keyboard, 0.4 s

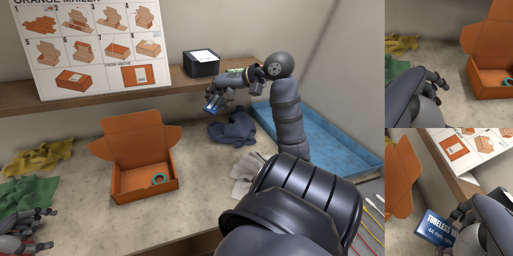R 82 326 496, -22 96 19, -84 -29 46, 25, tips 15 19 125, 15 74 126, 6 44 63, -10 42 56, -22 42 51. L -381 495 151, 62 72 30, 44 0 -90, 47, tips 15 -4 125, 16 -88 126, 6 -44 74, -10 -41 66, -22 -39 60. Base. Head -48 42. Camera 1467, 0 67 74, 100 0 0

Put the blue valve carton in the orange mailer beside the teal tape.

R> a97 f69 s56 k2 q15 l3 x15 middle 0 1 0 ring 0 2 0
